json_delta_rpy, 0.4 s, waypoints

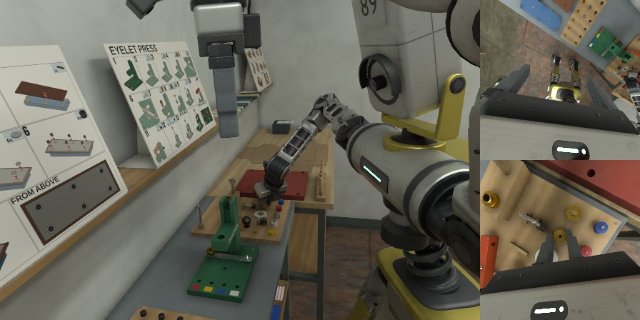R 282 -479 865, 20 -46 -87, -91 -41 0, 24. L 376 147 1347, 0 0 -100, 0 -100 0, 110. Base. Camera 369 530 1429, -1 -94 -35, -100 4 -8

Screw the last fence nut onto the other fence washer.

{"right": {"position": {"x": 4.4, "y": 14.8, "z": 13.1}, "rotation": {"roll": 0.5, "pitch": 0.2, "yaw": 4.8}, "grip": 0.01}, "left": {"position": {"x": 0.1, "y": 0.0, "z": 0.0}}, "base": {"forward": 0.1, "left": -0.1, "turn_left": 0.0}}
